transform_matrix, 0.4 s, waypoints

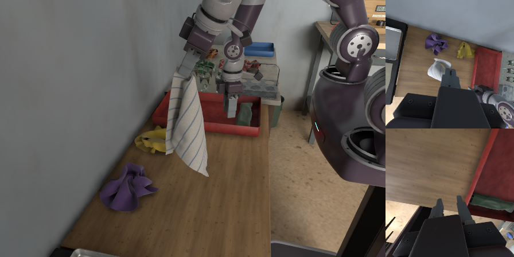R 395 -151 947, 0 0 -100, 43 -90 0, 35. L 478 92 1183, 47 -15 -87, 3 -98 18, 3. Base. Camera 297 685 1419, 23 -81 -55, -97 -26 -2
right matrix: 0.902 0.432 0.001 0.395 0.432 -0.902 0.001 -0.151 0.002 0.000 -1.000 0.947; gripper: 0.035
left matrix: 0.883 0.034 0.468 0.478 0.115 -0.983 -0.146 0.092 0.455 0.182 -0.872 1.183; gripper: 0.003
base: 0.000 0.000 0.000

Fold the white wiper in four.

left matrix: 0.851 -0.246 0.465 0.477 -0.191 -0.968 -0.162 0.094 0.490 0.049 -0.871 1.184; gripper: 0.000
